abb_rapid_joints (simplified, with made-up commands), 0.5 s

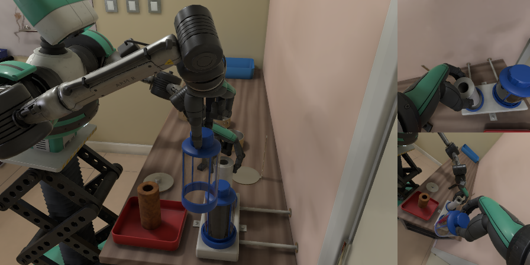R joints 123 54 -90 58 130 -105 -68, 517 -347 377, 0 0 -100, 9 100 0, 34, tips 16 22 124, 24 71 125, 6 72 126, -10 43 56, -22 42 50. L joints 77 3 -68 84 31 -87 90, 560 -135 158, 6 -32 -95, -97 -25 2, 47, tips 15 -11 125, 25 -72 125, 6 -74 125, -10 -43 55, -22 -42 51. Torso joints 235. Base. Camera 571 -840 656, -10 87 -48, 99 12 0
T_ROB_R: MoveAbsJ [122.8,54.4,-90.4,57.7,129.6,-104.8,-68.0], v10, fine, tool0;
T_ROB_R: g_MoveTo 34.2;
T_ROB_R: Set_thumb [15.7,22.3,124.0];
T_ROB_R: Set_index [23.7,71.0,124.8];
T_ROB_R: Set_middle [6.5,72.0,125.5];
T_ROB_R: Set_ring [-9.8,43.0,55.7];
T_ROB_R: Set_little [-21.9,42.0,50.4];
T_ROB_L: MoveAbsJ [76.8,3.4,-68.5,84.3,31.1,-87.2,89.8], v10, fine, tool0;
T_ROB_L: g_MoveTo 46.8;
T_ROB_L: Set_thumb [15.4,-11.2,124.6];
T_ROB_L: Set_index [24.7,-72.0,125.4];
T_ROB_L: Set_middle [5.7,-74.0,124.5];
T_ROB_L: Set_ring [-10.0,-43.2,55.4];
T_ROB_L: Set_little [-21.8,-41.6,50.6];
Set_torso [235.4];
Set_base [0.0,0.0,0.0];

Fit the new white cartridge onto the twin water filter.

T_ROB_R: MoveAbsJ [122.7,54.1,-90.4,57.2,129.6,-104.9,-68.2], v10, fine, tool0;
T_ROB_R: g_MoveTo 19.7;
T_ROB_R: Set_thumb [17.1,50.3,115.1];
T_ROB_R: Set_index [22.0,57.9,121.2];
T_ROB_R: Set_middle [6.0,57.3,120.3];
T_ROB_R: Set_ring [-9.9,42.4,56.0];
T_ROB_R: Set_little [-21.4,41.6,50.7];
T_ROB_L: MoveAbsJ [75.6,3.7,-69.2,84.0,30.2,-85.9,90.1], v30, fine, tool0;
T_ROB_L: g_MoveTo 31.9;
T_ROB_L: Set_thumb [19.2,-57.1,110.4];
T_ROB_L: Set_index [21.0,-46.7,117.4];
T_ROB_L: Set_middle [5.2,-51.5,116.4];
T_ROB_L: Set_ring [-10.1,-43.5,55.2];
T_ROB_L: Set_little [-21.1,-40.8,51.2];
